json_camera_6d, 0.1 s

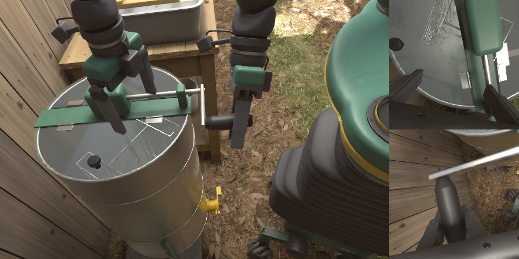R 83 17 517, -7 93 36, 5 -36 93, 31. L -125 -47 549, 12 63 76, 42 -73 54, 110. Camera 1433, -11 -64 -76
{"right": {"position": [0.083, 0.017, 0.517], "rotation": [-0.996, -0.084, 0.017, 0.047, -0.362, 0.931], "gripper": 0.031}, "left": {"position": [-0.125, -0.047, 0.549], "rotation": [-0.900, -0.258, 0.352, 0.420, -0.729, 0.540], "gripper": 0.110}}

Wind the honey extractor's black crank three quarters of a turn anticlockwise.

{"right": {"position": [0.083, 0.017, 0.517], "rotation": [-0.996, -0.084, 0.020, 0.049, -0.351, 0.935], "gripper": 0.041}, "left": {"position": [-0.124, -0.048, 0.549], "rotation": [-0.900, -0.259, 0.351, 0.421, -0.728, 0.541], "gripper": 0.110}}
